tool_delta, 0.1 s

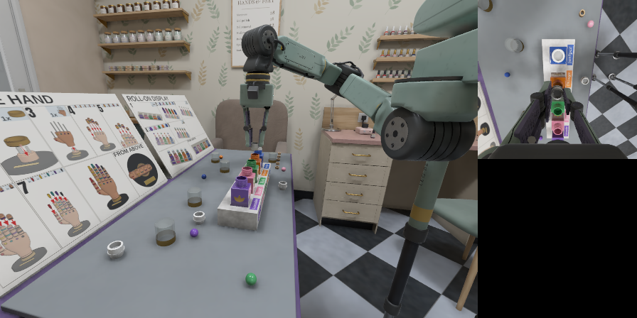R 48 116 591, -1 100 0, 98 1 -22, 20. Base. Camera 263, 0 28 96, 100 -1 0

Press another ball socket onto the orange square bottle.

R499502503499500500480 B500500500
